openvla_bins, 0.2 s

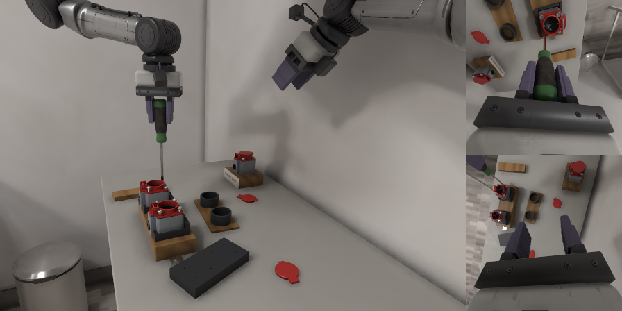R 120 -163 623, -51 55 66, 70 -19 69, 50. L -168 -90 675, -5 95 32, -100 -3 -7, 29. Base. Camera 372, 4 -95 -30

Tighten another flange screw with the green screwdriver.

128 128 128 128 128 128 135 128 124 127 129 113 123 0 128 128 128
